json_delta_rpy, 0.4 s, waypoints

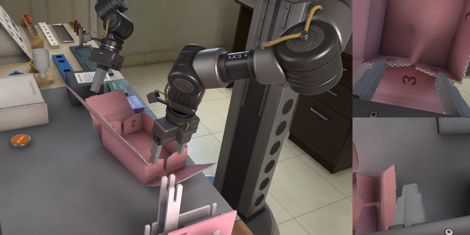R 445 -242 110, 53 22 -82, 11 -98 -19, 0. L 436 107 77, 2 -18 -98, -100 2 -2, 75. Base. Camera 962 666 668, -59 -61 -53, -76 65 10

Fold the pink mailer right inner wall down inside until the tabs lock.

{"right": {"position": {"x": -0.5, "y": 14.3, "z": -39.3}}, "left": {"position": {"x": -3.7, "y": 0.9, "z": -8.3}, "rotation": {"roll": 0.3, "pitch": 0.0, "yaw": -0.1}, "grip": 0.69}, "base": {"forward": -0.1, "left": 0.0, "turn_left": 0.0}}
